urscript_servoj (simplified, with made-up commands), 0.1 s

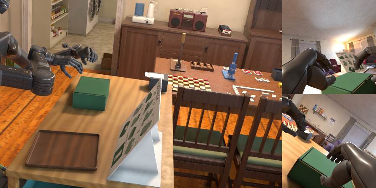R joints 91 -6 -86 111 9 -107 91, 460 163 126, 57 15 -81, 80 9 59, 50, tips 15 14 125, 21 79 125, 4 79 126, -13 80 122, -27 82 109. L joints 23 49 11 95 135 -60 -41, 498 306 153, 24 -88 -40, -56 21 -80, 18, tips 15 -31 124, 21 -63 125, 4 -64 126, -13 -64 121, -27 -66 109. Torso joints 181. Base. Camera 772 -1620 779, 2 93 -38, 99 2 12
right: servoj([1.5911, -0.0961, -1.5071, 1.9343, 0.1612, -1.8597, 1.5955])
right: rq_move(122)
right: set_thumb([0.015, 0.014, 0.125])
right: set_index([0.021, 0.079, 0.125])
right: set_middle([0.004, 0.079, 0.126])
right: set_ring([-0.013, 0.080, 0.122])
right: set_little([-0.027, 0.082, 0.109])
left: servoj([0.3937, 0.8533, 0.1887, 1.6598, 2.3553, -1.0469, -0.7087])
left: rq_move(208)
left: set_thumb([0.015, -0.031, 0.124])
left: set_index([0.021, -0.063, 0.125])
left: set_middle([0.004, -0.064, 0.126])
left: set_ring([-0.013, -0.064, 0.121])
left: set_little([-0.027, -0.066, 0.109])
set_torso([0.181])
set_base([0.000, 0.000, 0.0000])

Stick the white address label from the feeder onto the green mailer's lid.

right: servoj([1.5912, -0.1020, -1.5084, 1.9264, 0.1614, -1.8581, 1.5943])
right: rq_move(123)
right: set_little([-0.027, 0.082, 0.110])
left: servoj([0.3936, 0.8523, 0.1909, 1.6521, 2.3585, -1.0531, -0.7126])
set_base([0.000, 0.006, 0.0000])
